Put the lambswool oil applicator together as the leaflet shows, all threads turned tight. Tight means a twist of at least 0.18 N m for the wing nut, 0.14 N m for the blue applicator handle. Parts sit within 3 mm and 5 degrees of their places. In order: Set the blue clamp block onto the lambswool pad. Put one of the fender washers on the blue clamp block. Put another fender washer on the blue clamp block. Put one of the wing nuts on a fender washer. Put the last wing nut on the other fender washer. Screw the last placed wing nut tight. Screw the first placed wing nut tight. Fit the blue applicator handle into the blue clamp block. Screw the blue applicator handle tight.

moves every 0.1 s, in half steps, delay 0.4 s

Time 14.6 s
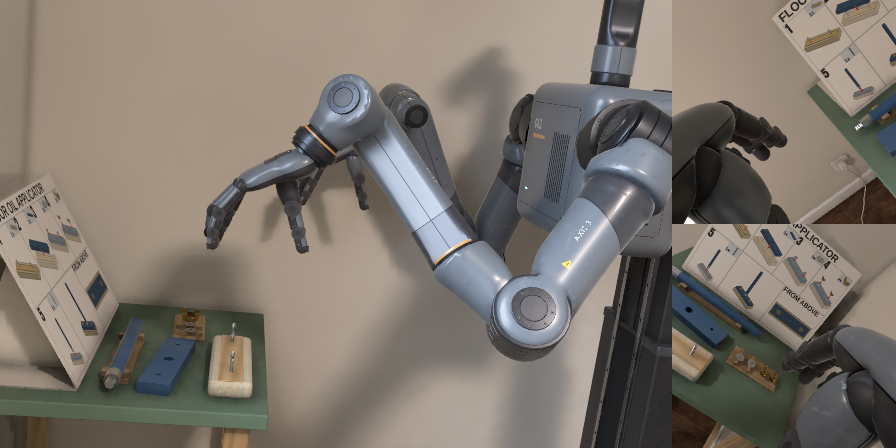C511 R509559622499600500400499491096t517487622i529606624m506607625r482607621e584582638 L484557514499600499600501508096t517513622i529394623m506393625r482393621e571566486

hold
B500500503
B501500512
B503500525
R500500497 L500500497 B504500539
L499502494 B505500550
R498500496 B506500559
L503500497 B507500566
B508501572
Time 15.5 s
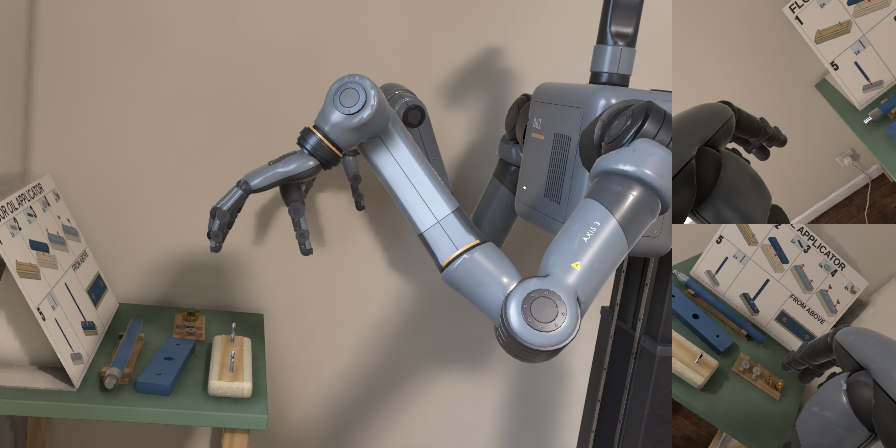C511 R505559615499600500401499485096t517487622i529606624m506607625r482607621e579582635 L487557506499600499599501514096t517513622i529394623m506393625r482393621e576566482

R501500498 B508501576
L501500498 B508501579
B508501579
B508501577
B508501572
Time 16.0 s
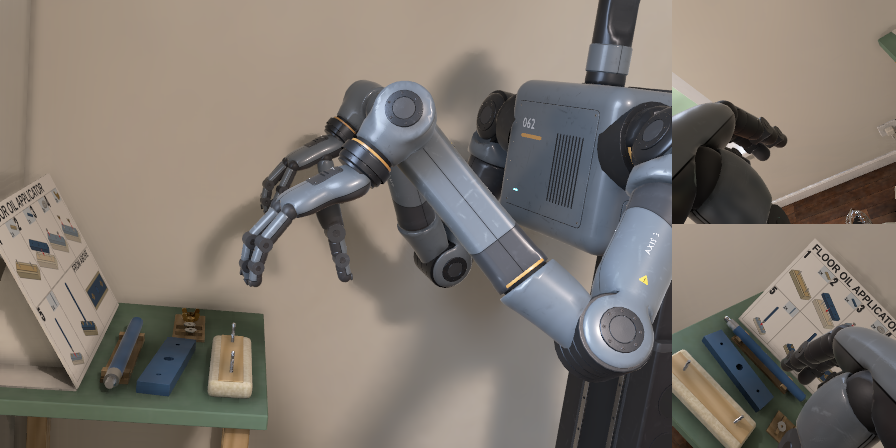C511 R494559583500600500408500461096t517487622i529606624m506607625r482607621e561582621 L504557473500600499592501538096t517513622i529394623m506393625r482393621e596566472

B507501566
B506500558
L499498502 B505500549
R500498503 B504500539
B503500527
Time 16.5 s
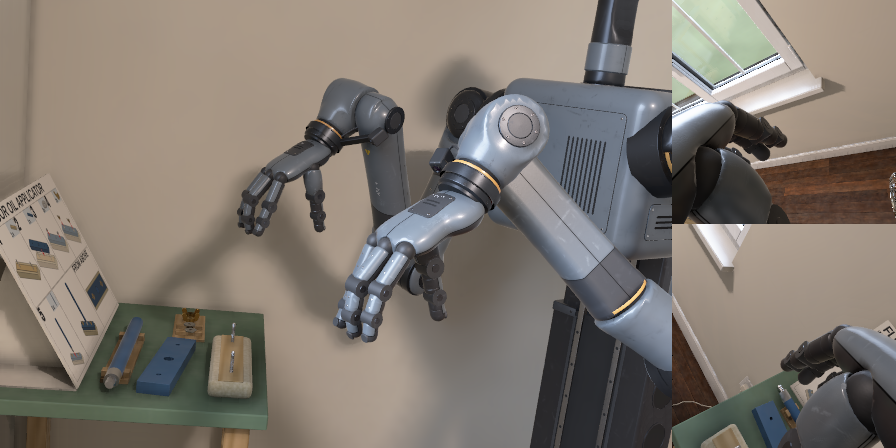C511 R492559545500600500422500438096t517487622i529606623m506607625r482607621e546582601 L532557442500600499578501562096t517513622i529394623m506393625r482393621e620567467

R499500504 L497500503 B502500514
L496500505 B502500500
B507500485
B515500470
R494502501 L494502498 B523499455
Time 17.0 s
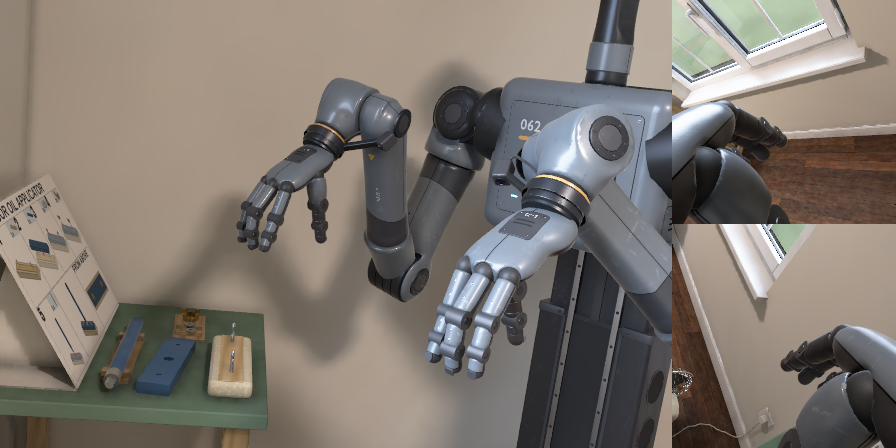C511 R495559528500600500431500428096t517487622i529606623m506607625r482607621e541582591 L547557431500600499570501572096t517513622i529394623m506393625r482393621e632566467

L490504497 B529499443
R494502501 B534498433
B536498429
L499498504 B538497425
R500500503 B538497427
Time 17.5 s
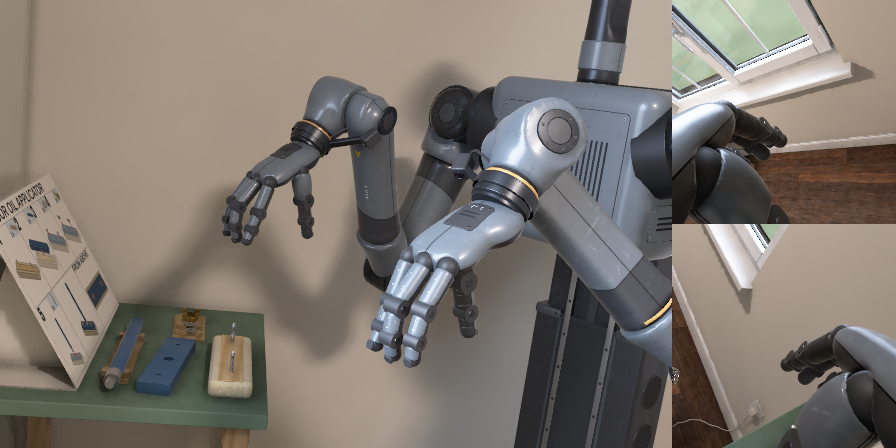C511 R485559537499600500422499437096t517487622i529606623m506607625r482607621e538582593 L524557434500600499578501563096t517513622i529394623m506393625r482393621e612566460

B536497431
B533498439
B528498449
L504498498 B521499462
R506498499 B513499476
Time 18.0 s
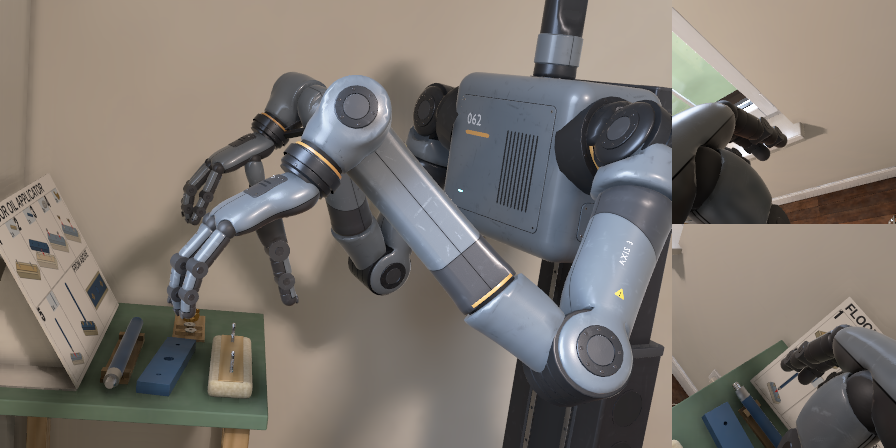C511 R465559561500600500409500460096t517487622i529606623m506607625r482607621e532582601 L476557451500600499592500540096t517513622i529394623m506393625r482393621e568566452

B505499490
R505496497 L508498496 B498500491
B493500481
L503498503 B488500464
R501500506 B484500449
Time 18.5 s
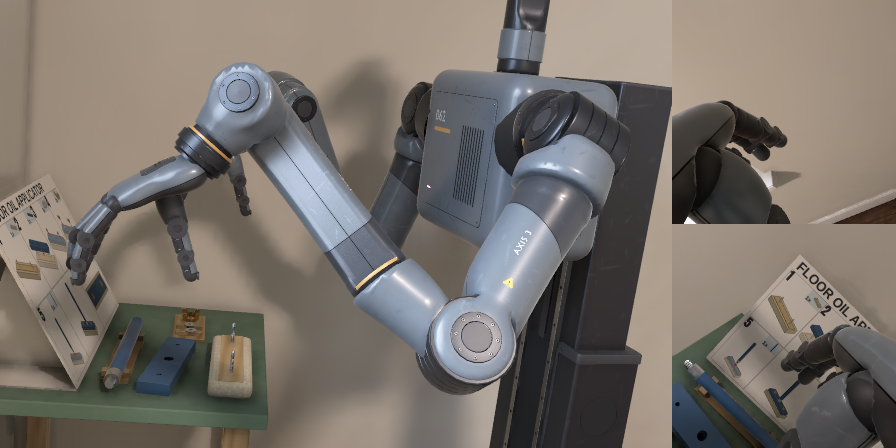C511 R458559574500600500404500472096t517487622i529606623m506607625r482607621e530582605 L455557463500600499596500528096t517513622i529394623m506393625r482393621e546566453

L499498507 B481501437
R503500505 B478501429
L502498501 B476501426
B475501423
B475502422
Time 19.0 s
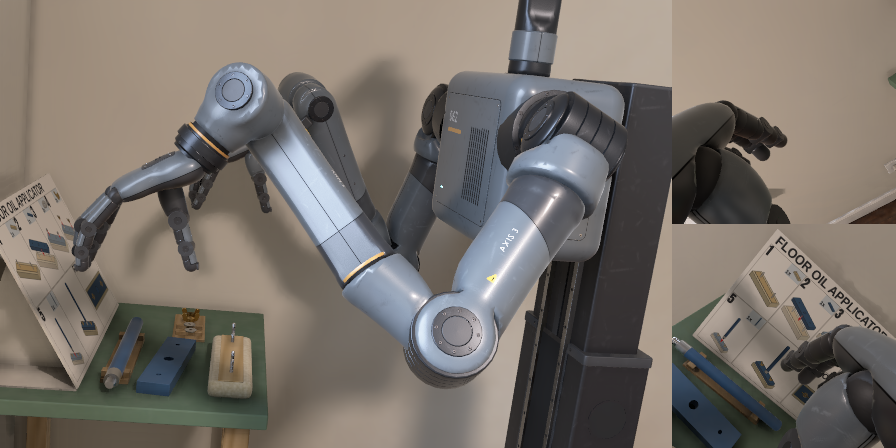C511 R469559591500600500401500485096t517487622i529606623m506607625r482607621e544582612 L451557482500600500599500515096t517513622i529394623m506393625r482393621e541566460

B477502426
B479501435
B482501447
B486501459
B491500473
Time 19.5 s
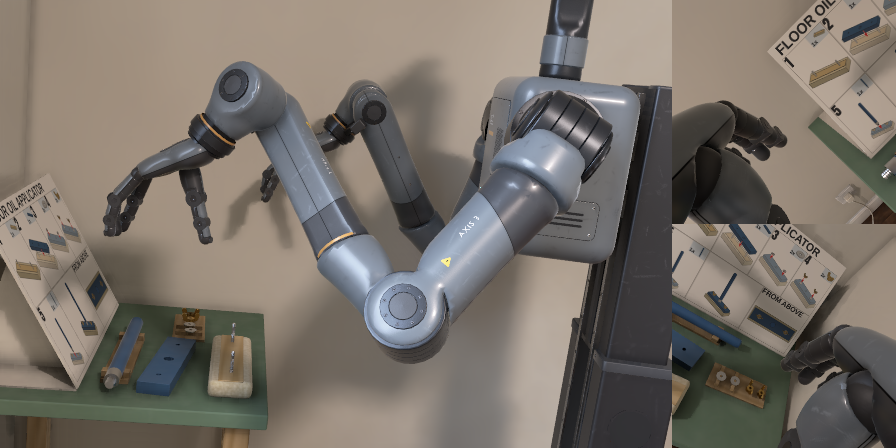C511 R498559622499600500401499512096t517487622i529606623m506607625r482607621e575582622 L452557522499600500599501488096t517513622i529394623m506393625r482393621e531566476

R496500499 L498502496 B496500489
R494502498
hold
hold
L501498498
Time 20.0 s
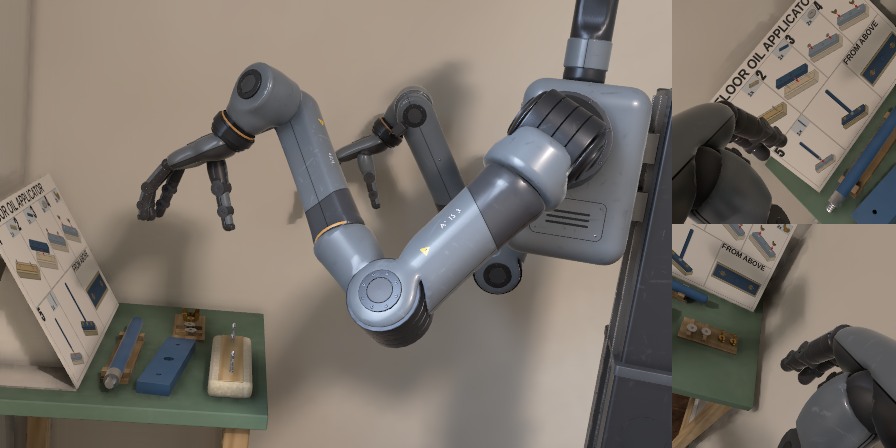C511 R515559634499600500403499525096t517487622i529606623m506607625r482607621e592582624 L456557541499600499597501475096t517513622i529394623m506393625r482393621e528566485

L503498500
hold
hold
hold
Rm500495500r500499500
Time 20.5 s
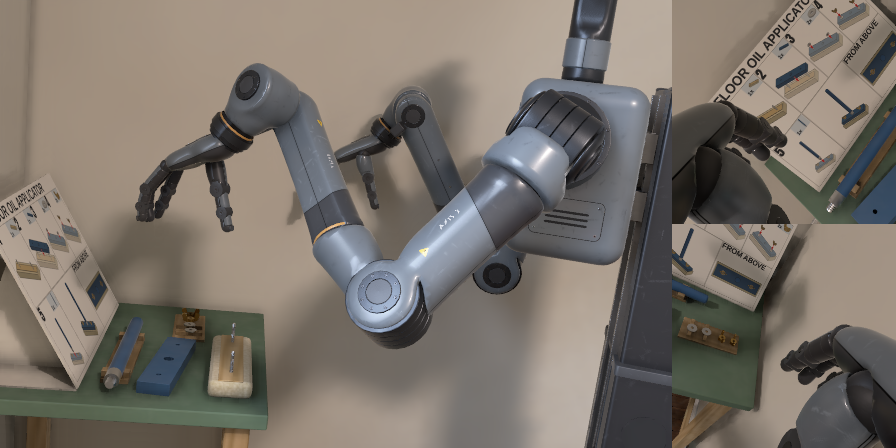C511 R514559633499600500403499525096t517487622i529606623m506607625r482607621e591582624 L455557540499600500597501475096t517513622i529394623m506393625r482393621e528566484

Rm500471496r502482501
Rm500447478r504452490
Ri500499500m500448461r505439462
Rm500469457r503457451
Rr501483463
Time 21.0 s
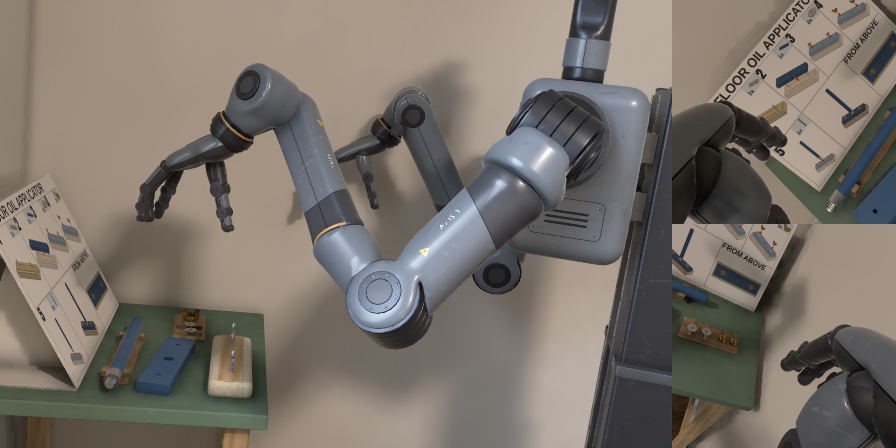C511 R514559633500600500403500525096t517487622i529606623m506597624r483602622e591582624 L455557540499600500597501475096t517513622i529394623m506393625r482393621e528566484

Rm500499490r500497481
Rm500499497r500500492
R497500500t500502501i499494502 L500502500t500498501i500502501m500502500r500502500
R482502500t500507502i499487502r500500498e494494516 L497516510500498500500t500493502i499507501m500508500r501508500
R462506499500498500500t500511502i499485499m500500499e489488532 L494536523500494500500t500489501i499511501m500512500r501512500
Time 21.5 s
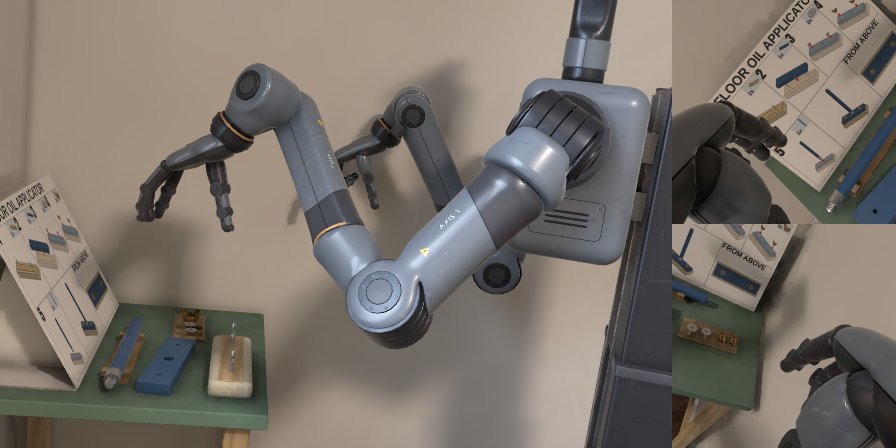C511 R514559633500600500403500525071t517487622i529605624m506544577r487540571e591582624 L455557540499600500597501475096t517513622i529394623m506393625r482393621e528566484

R435512500500496500500t500511501i499489497e473486529 L489562538500492500500t500489501i499512500m500512500r501512500
R413516501500496500500t500511498i499491490 L486582551500488500500t500491500i499507500m500506500r501506500
R395516498499494502500t500510493i499489486 L484598560500486500500t500493501r501506500
R385518498499494502500t500511487i499490488 L482604563500486500500t500499500i500502500m500502500r500501500
R383518499500494503500t500511486i499490494 L482604566500486500500t500499500i500501500m500501500r500504500
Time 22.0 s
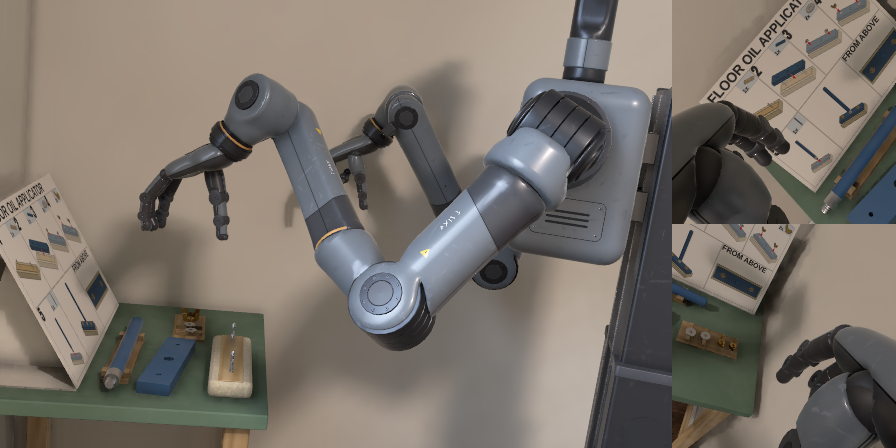C511 R507560633500600500403500524052t517498624i527588624m506544575r487540567e588580629 L454564545499600500598501478080t517502624i528406625m506405625r483405621e530568486

R386518499500494503500t500510490i500495498 L482604566502486501500t500488500i500507501m500504500r500502500
R385518498500494503500t500510495i500496499 L484600562502486501500t500501500i500502500m500502500r500501500
R385518498500494503500t500500501i500497499 L486592554502488501500t500499500i500502500r500501500
R383520496500494503500t500504499i499491497m500500498r500500498 L490576541502490501500t500504499i500498499m500502500
R382520495500494503500t500502500i500499501m500500501r500501500 L494558523
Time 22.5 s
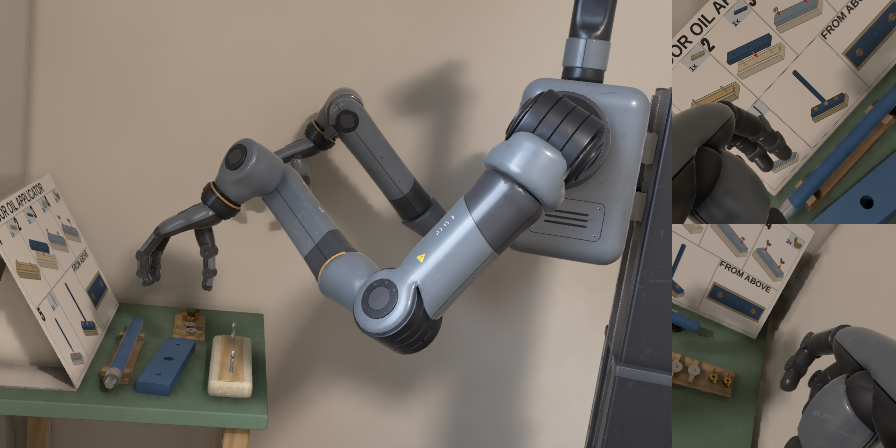C511 R477565633501600500402501518026t517516609i526573609m506544575r487540567e570573631 L449592561500600499600500491068t517494624i527411625m506408625r484411621e533572496

R382518495500494503500t500502498i500499500m500500501r500500501 L498532509i500499500
R385518495500494503500t501508498i500495499m500500498r500500499 L500512500
R392516496500494503500t500501500i500502500m500500499r500500501
R402516496500494503500t500500501m500500501
R419512495500494503500m500500502r500500501
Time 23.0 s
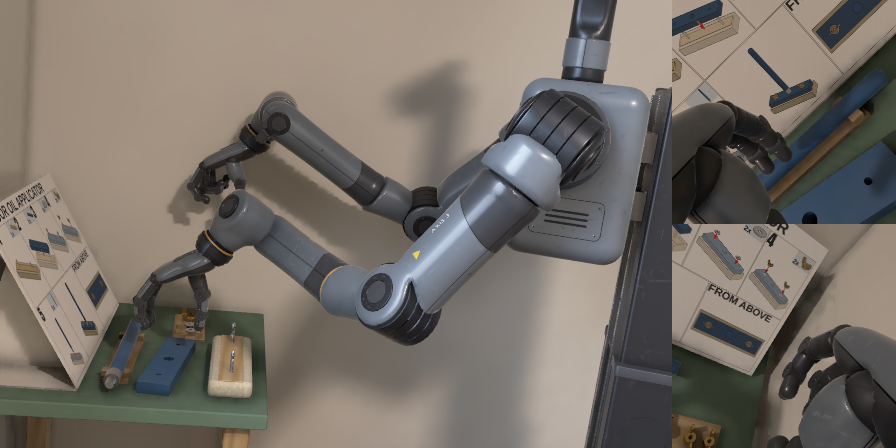C511 R446570633501600500401501513018t517521608i526568609m506544575r487541566e551559629 L446609570500600500600500498067t517495623i527412624m506411625r484412621e533572504

R441508495m500500501
R469504497
hold
hold
R500500500
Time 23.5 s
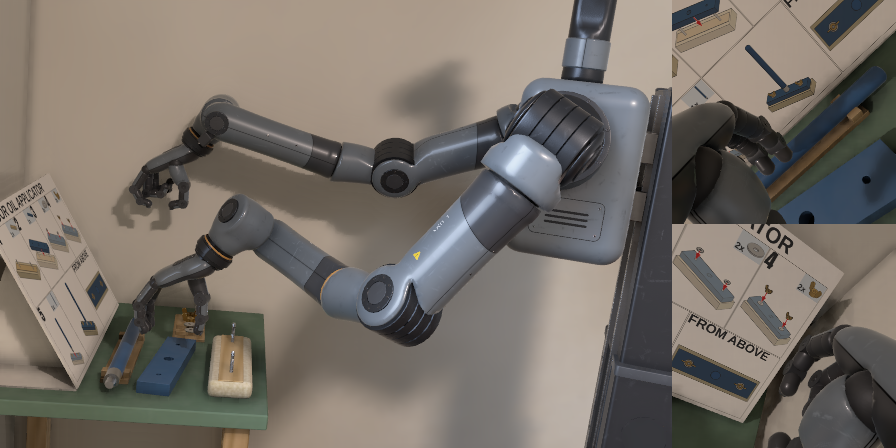C511 R422574632501600500400502509017t517523608i526570608m506544575r487540567e534536622 L446610570500600500600500498067t517495623i527412625m506412625r484412621e534572504

Le494496495
L500514500e491494490
L500530500500498500500e494496492
L502548501e495498493
L500556503e498500499
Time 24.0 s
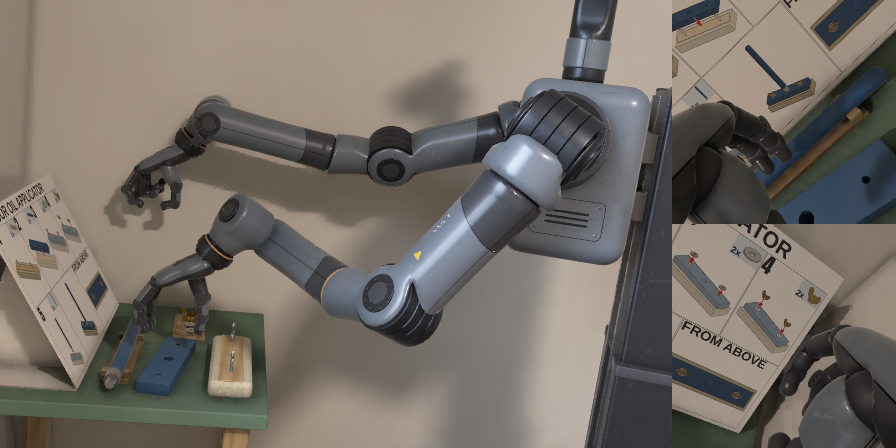C511 R421574632500600500400500509017t517523608i526570608m506544575r487540567e534535622 L446610570500600500600500498067t517495623i527412625m506412625r484412621e533572504

L500552500
L502540501
L502522501
L502508501
hold
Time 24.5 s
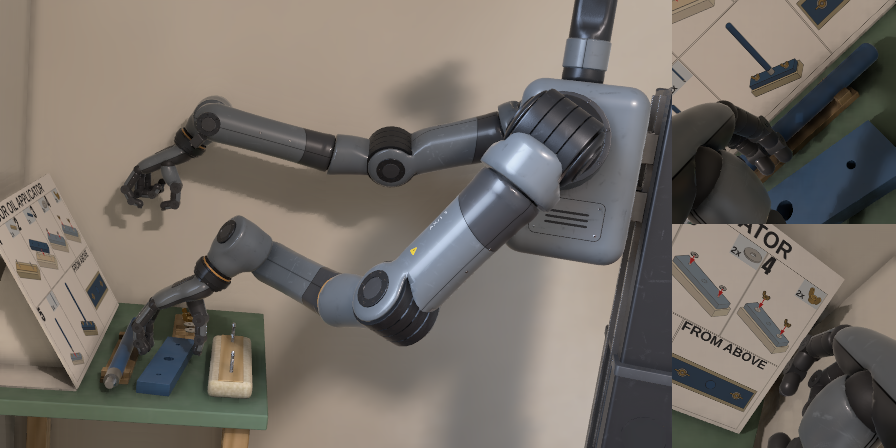C511 R421574632500600500400500509017t517523608i526570608m506544575r487540567e534535622 L446622570500600500600500499067t517495623i527412625m506412625r484412621e532571503

hold
Lt500494500i500505500m500505500r500505500
hold
Lt500494500i500504500m500505500r500505500
Lt500495500i500505500m500505500r500505500
Lt500496500i500505500m500505500r500505500
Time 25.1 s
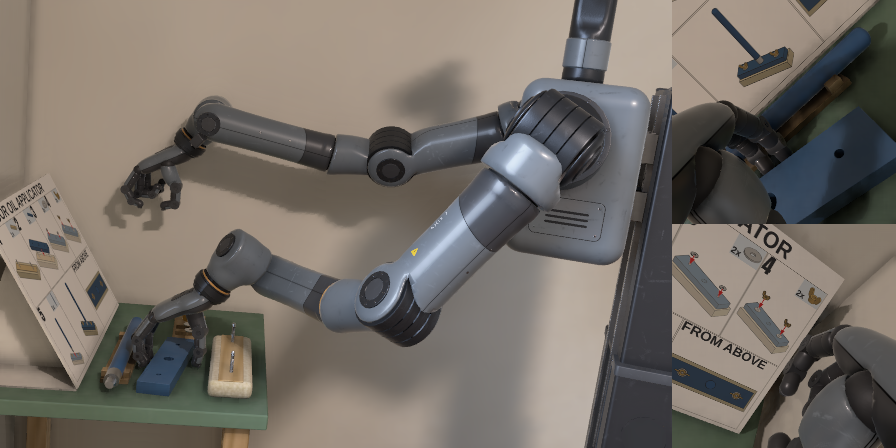C511 R421574632500600500400500509017t517523608i526570608m506544575r487540567e534535622 L446625571500600500600500499065t517494623i527413625m506413625r484413621e533572503

Lt500496500i500505500m500502500r500505500
Lt500496500i500505500m500499500r500505500
Lt500497500i500502500m500501500r500501500
Lt501485498i499507499m500505499r500502500
Lt502473495i499513498m500509498r500503499
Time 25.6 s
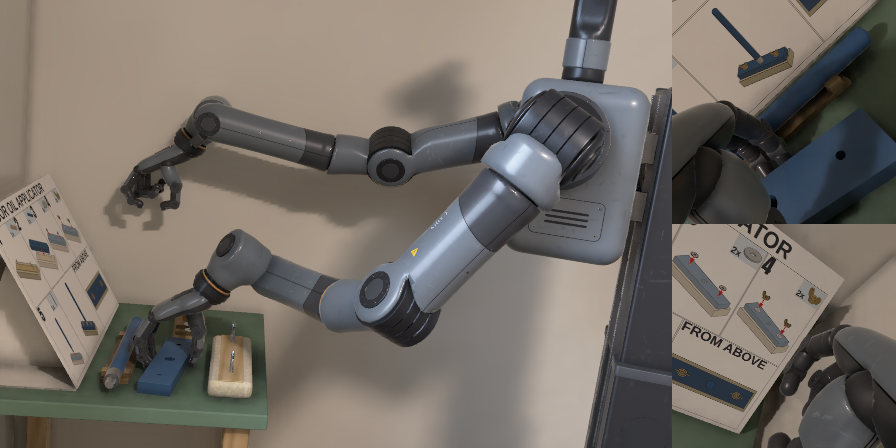C511 R421574632500600500400500509017t517523608i526570608m506544575r487540567e534535622 L446625570500600500600500499050t517487623i527421625m506420625r485421621e533572503

Lt502470493i499516497m500509498r500505499
Lt502469493i499518497m500510498
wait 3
L504478498500498500500
L510454498
L528430492500492500500
L550416487500488500500
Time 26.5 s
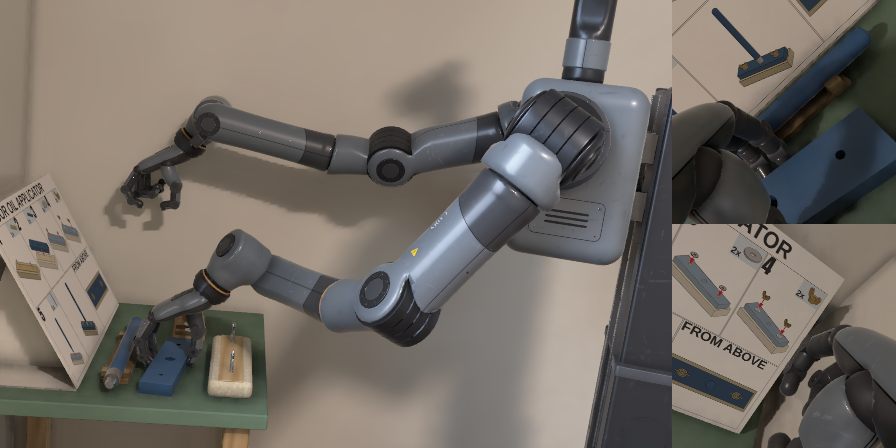C511 R421574632500600500400500509017t517523608i526570608m506544575r487540567e534535622 L446625571500600500600500499046t517485624i526422625m506422624r485422621e533572503

L564412483500486500500e522514480
L567416483498486499500e520512483
L555436484498488499500
L540454489498492499500
L522476495
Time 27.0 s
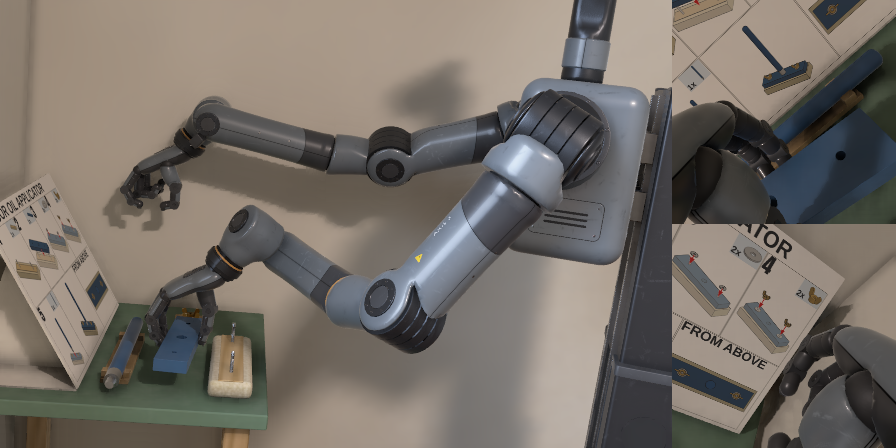C511 R421574632500600500400500509017t517523608i526570608m506544575r487540567e534535622 L454609569499600501600501506046t517485624i526422625m506422624r485422621e537574499

L506490499498498499500
L500498500
hold
L503500503
L509506510
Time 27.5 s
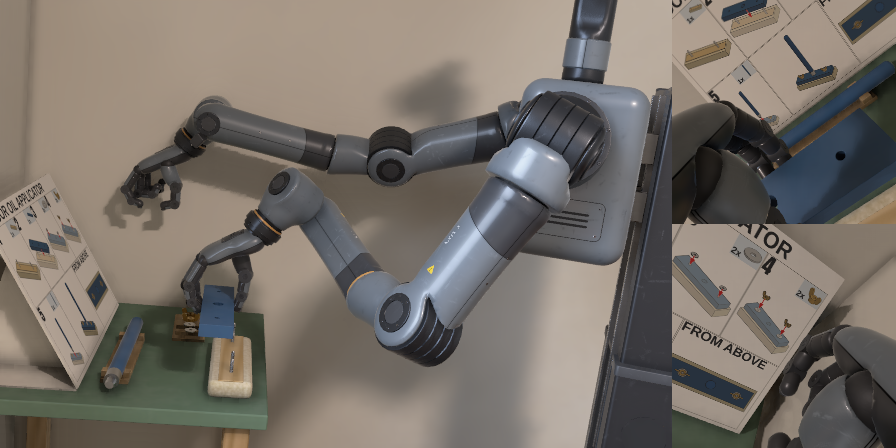C511 R421574632500600500400500509017t517523608i526570608m506544575r487540567e534535622 L465597566500600500599500513046t517485624i526422625m506422624r485422621e540576498

L518516523501502498500
L524528533e502500510
L529534540501502498500e492494504
L523534532e492496501
L514532517e499500502
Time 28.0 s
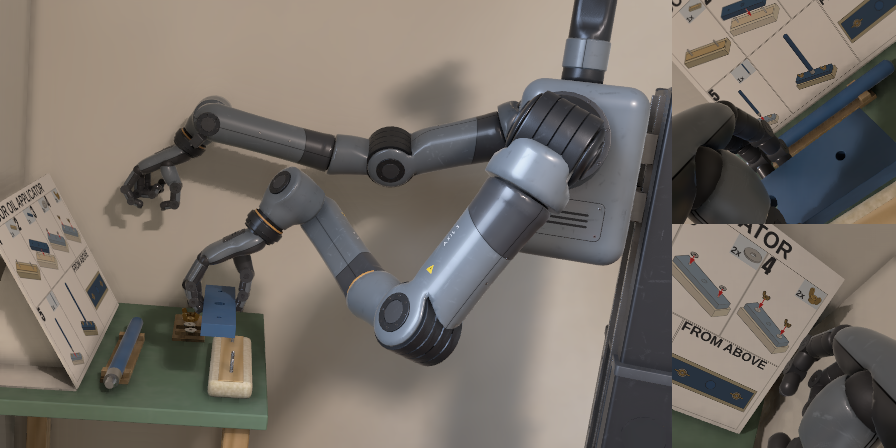C511 R421574632500600500400500509017t517523608i526570608m506544575r487540567e534535622 L466598567500600500599500514046t517485624i526422625m506422624r485422621e540576499

L508520506501500498500
L502506501
hold
hold
hold
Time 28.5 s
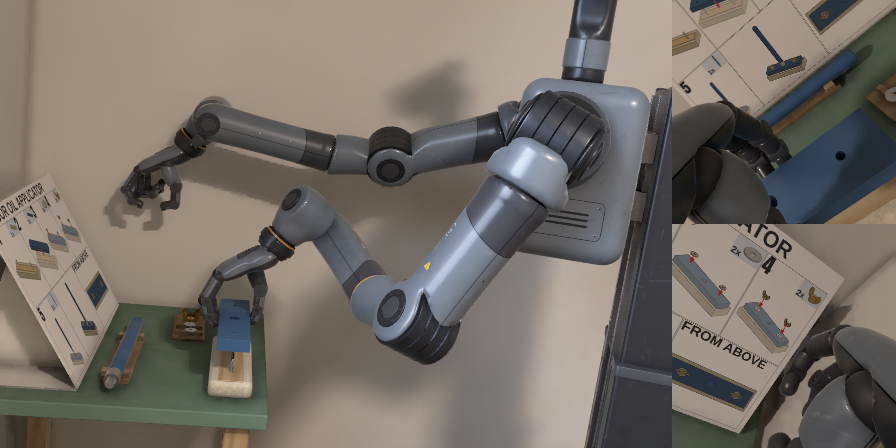C511 R421574632500600500400500509017t517523608i526570608m506544575r487540567e534535622 L471606575501600501599499512046t517485624i526422625m506422624r485422621e540576500

L500502500
L500506500
L503510500
L503510500
L500510500
L500510500
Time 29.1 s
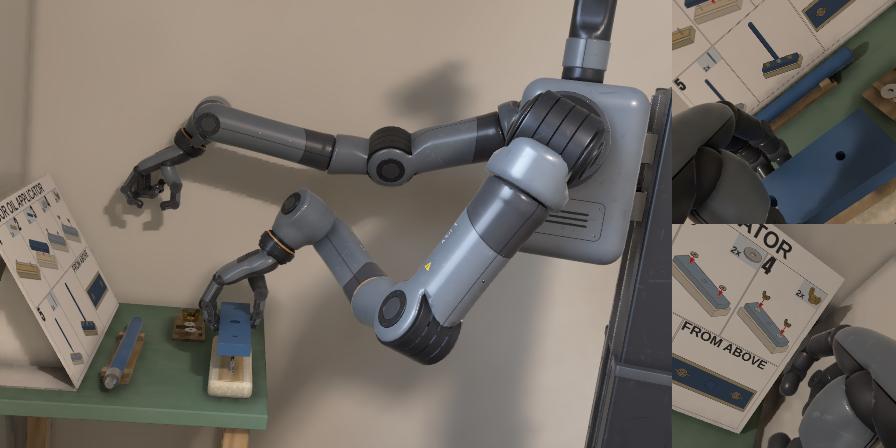C511 R421574632500600500400500509017t517523608i526570608m506544575r487540567e534535622 L471607575502600501599498512046t517485624i526422625m506422624r485422621e540576500

L500510500
L500510500
L502508501
L502508501
L501508498
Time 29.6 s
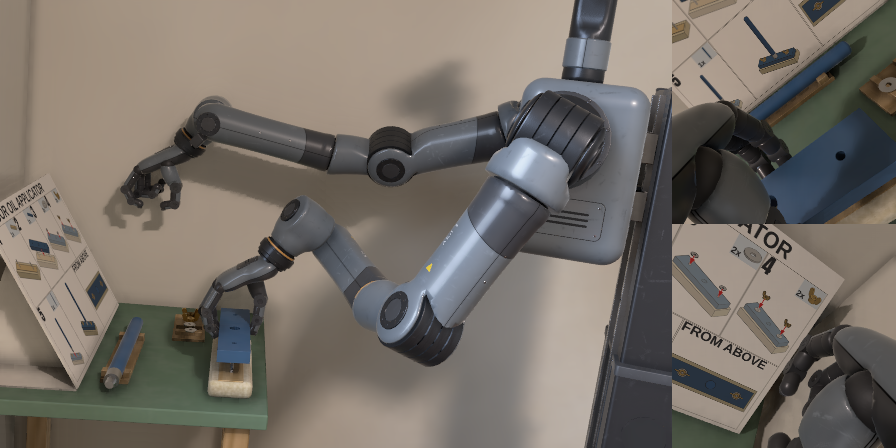C511 R421574632500600500400500509017t517523608i526570608m506544575r487540567e534535622 L471610575502600501599498512046t517485624i526422625m506422624r485422621e541576500

L501510498
L500510500
L500510500t504469492
L500508500
L502508501
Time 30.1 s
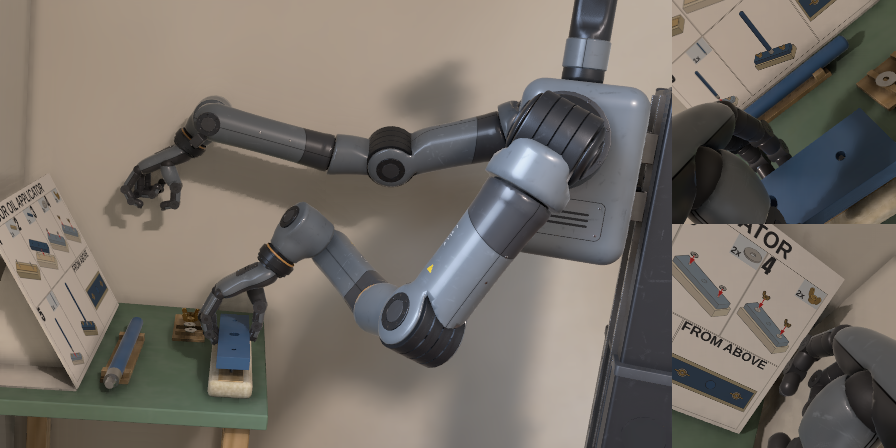C511 R421574632500600500400500509017t517523608i526570608m506544575r487540567e534535622 L471613575502600501599498512046t517485624i526422625m506422624r485422621e541577499

L503510500
L501510498
L500510500
L500510500
L500508500
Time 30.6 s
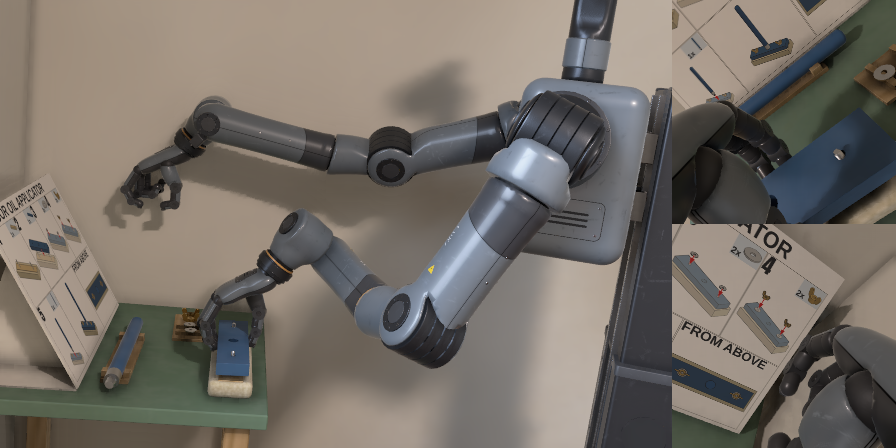C511 R421574632500600500400500509017t517523608i526570608m506544575r487540567e534535622 L471616575502600501599498512046t517484624i526422625m506422624r485422621e542577499

L500498500
L500498500
hold
hold
hold
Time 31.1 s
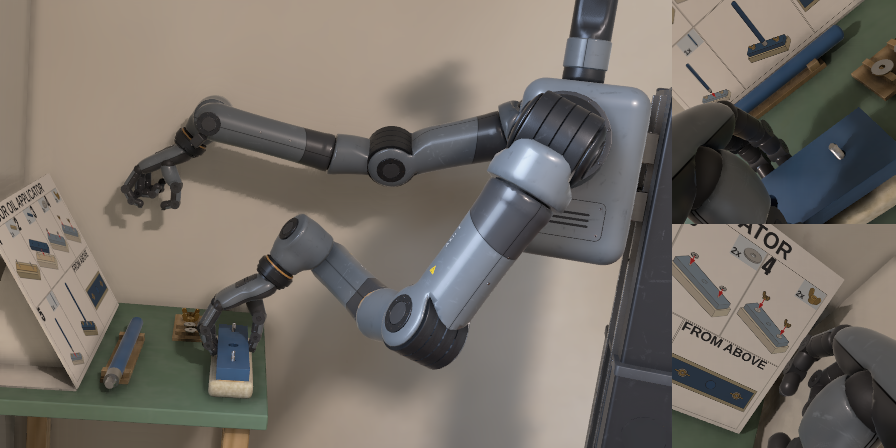C511 R421574632500600500400500509017t517523608i526570608m506544575r487540567e534535622 L471617575501600501599499512046t518484624i526422625m506422624r485422621e542577499

hold
R504480498 Lt501481496i499511498m500506499r500502500
R512464492 Lt500497500i500502500m500501500r500501500
R536462473500498500500e526544522 Lt500501500i500499500m500499500r500499500
R562472453e543570530 L501496498t500501500i500498500m500498500r500498500
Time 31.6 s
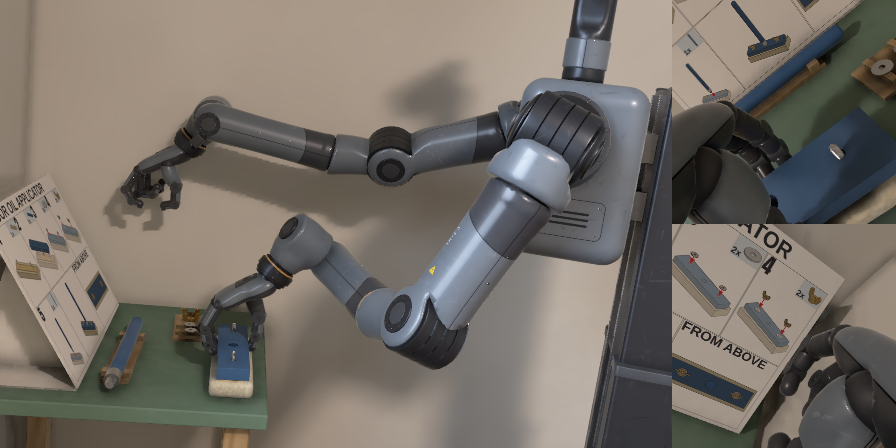C511 R421574632500600500400500509017t517523608i526570608m506544575r487540567e534535622 L471617575502600501599498512046t518484624i526422625m506422624r485422621e542577499

R581488440500498500500e553582521 L500480497t500501500i500498500m500498500r500497500
R589506431 L496462492500502500500t500501500i500497500m500497500r500497500
R582536436500498497500 L481448473500508500500t500507500i501493500m500493500r499493500
R566568446500496497500e558564502 L463446451499512502500t500508500i501493500m500492500r499492500
R541596464e553546515 L447448430499514502500m500495500r500495500
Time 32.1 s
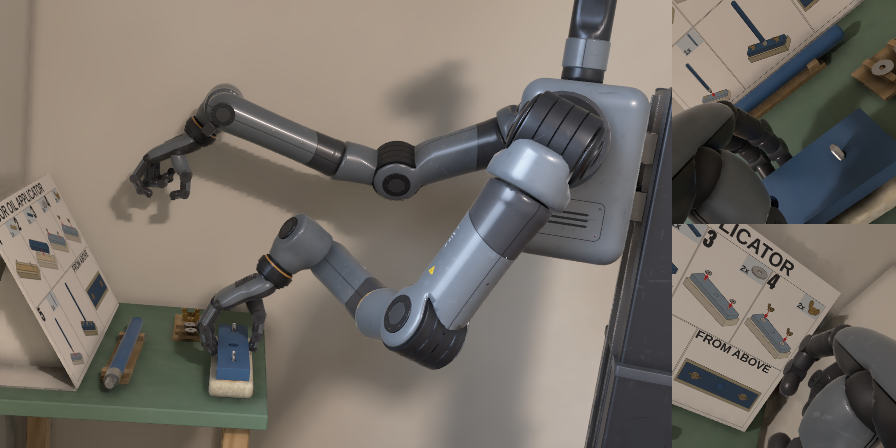C511 R430567625499600500400499508017t517523608i526570608m506544575r487540567e542549627 L471617575502600501599498512051t518487624i527420625m506420625r484420621e542577499

R521612481500496497500e544534510 L440454419500514500500t499502500
R508616494 L435458415500514500500
R504616498500498500500 L435460415500516500500
R503612500499498502500 L435458412499516502500
R501600498499498502500 L437458413499516502500
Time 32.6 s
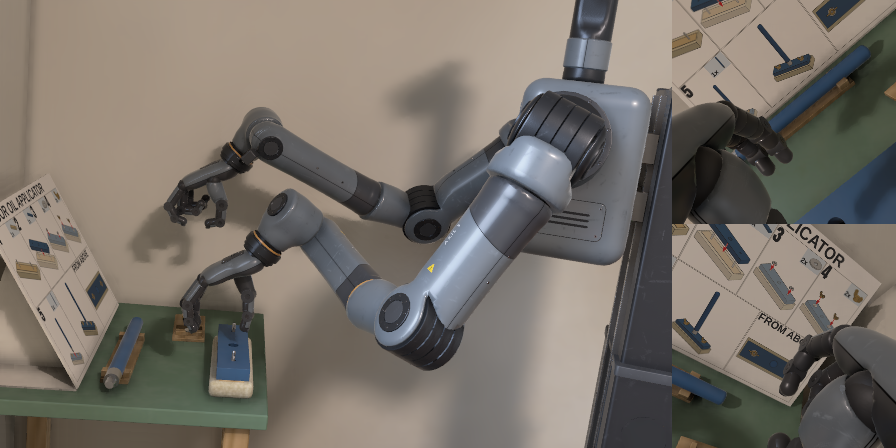C511 R447583611500600500400500505017t517523608i526570608m506544575r487540567e556564628 L463603563501600501600499503066t517495624i527412625m506412625r484412621e538574489

R501578498 L440462419499514502500e481468451
R501556498e503502503 L446466427500512500500
R500530500 L458474444502510501500
L471480460502508501500
L485490480
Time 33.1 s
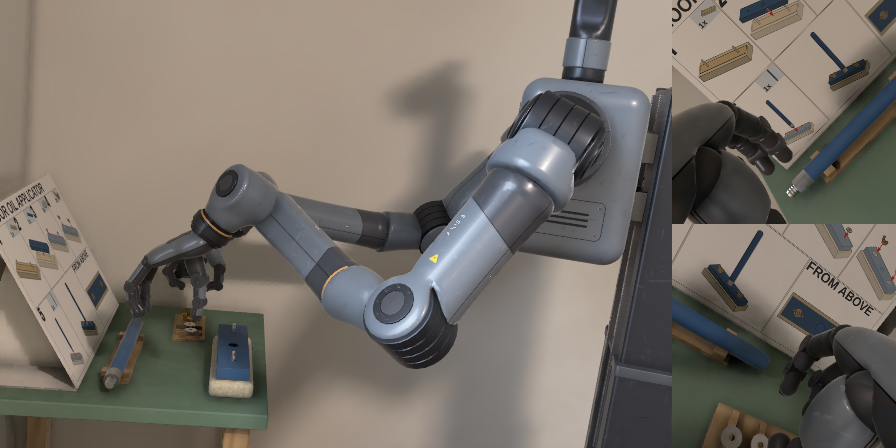C511 R448611611500600500400500503017t517523608i526570608m506544575r487540567e561569625 L446592540501600500599499488066t517495624i527412625m506412625r484412621e533567475

L496496492
L500500500
hold
hold
Lt500502500i500497500m500505499r500501500
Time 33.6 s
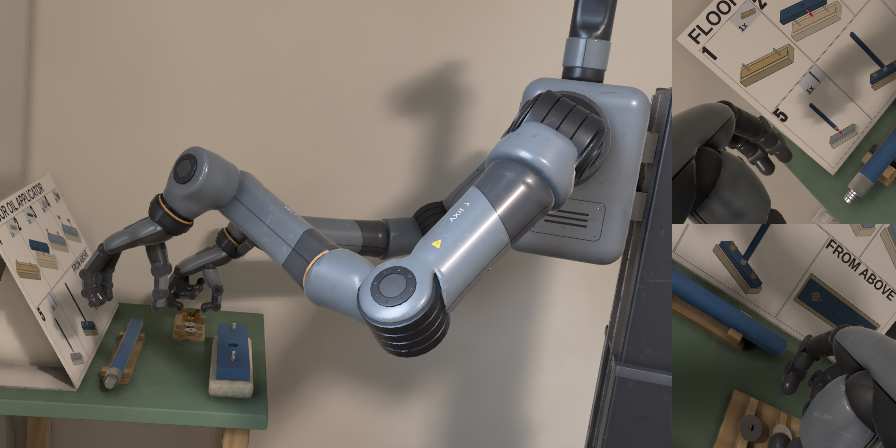C511 R448617611500600500400500503017t517523608i526570608m506544575r487540567e561569626 L438587529500600501598500481066t517495624i527412625m506412625r484412621e531563470

Lt500507500i501492500m500521491r501516496
Lt500513499i501489500m500536473r503539480
Lt500515498i501486499m500536461r503544457
Lt500511498m500521463r502527454
Lr500509469
hold
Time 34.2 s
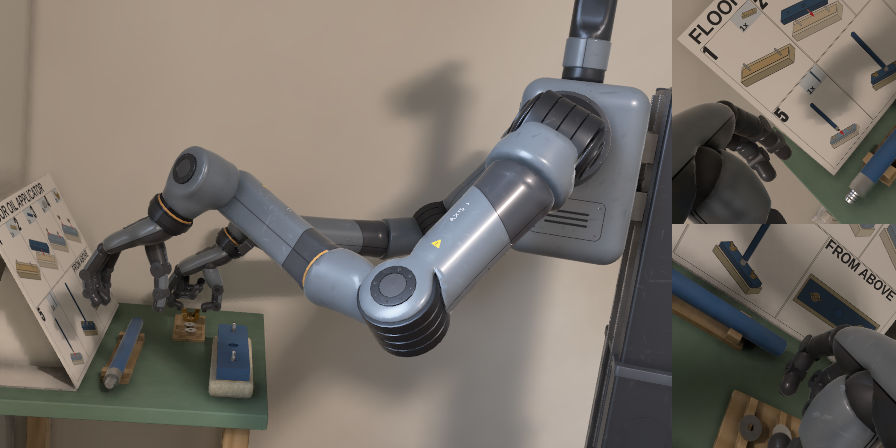C511 R448617611500600500400500503017t517523608i526570608m506544575r487540567e561569626 L438587529500600500598500482065t517502624i528404625m506435613r485432615e531563470

Lm500500497r500500496
Lr500500498
Lm500500499
hold
hold
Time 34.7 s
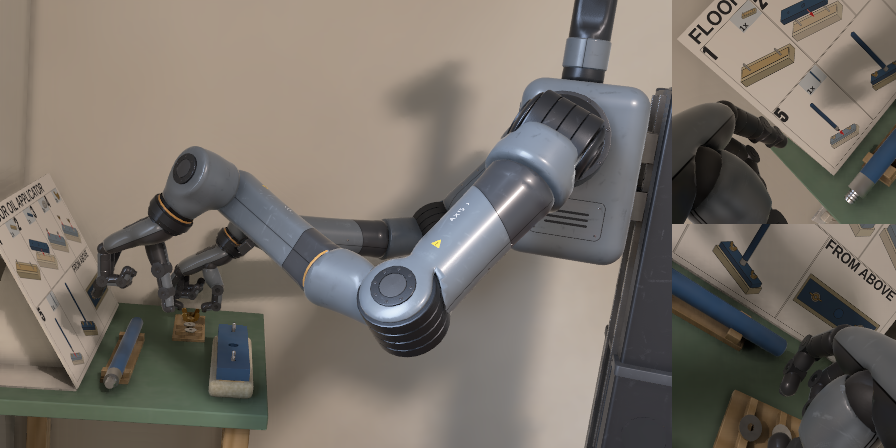C511 R448617611500600500400500503017t517523608i526570608m506544575r487540567e561569626 L438587529500600500598500482071t516512622i529395624m506456575r487460567e531563470

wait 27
R501504498
R501508498
R500510497
R500510497
R501510496
R503510497
R501510498
R501510498
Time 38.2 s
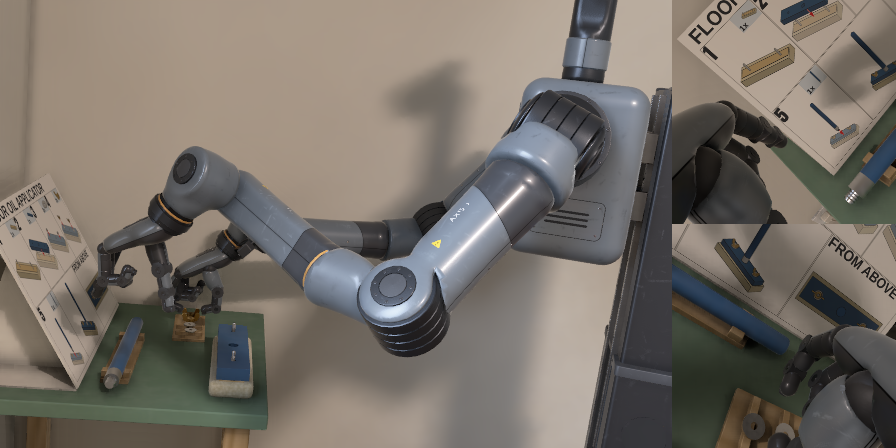C511 R448619610500600500400500503017t517523608i526570608m506544575r487540567e561569625 L438587529500600500598500482071t516512622i529395624m506456575r487460567e531563470

R500508497
R500510497e496496507
R498510499e494492513
R500510500e497494513
R501508498
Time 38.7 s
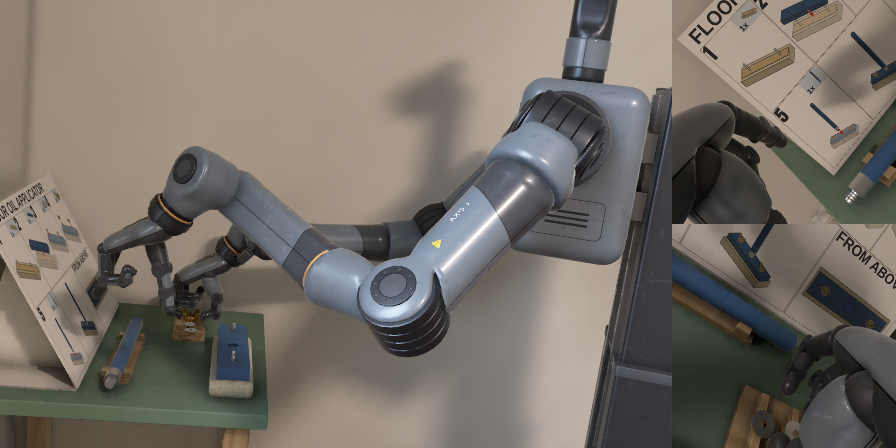C511 R448621610500600500400500503017t517523608i526570608m506544575r487540567e561569624 L438587529500600500598500482071t516512622i529395624m506456575r487460567e531563470

R500508500
R500508500
R500508500
R500510500
R500512500
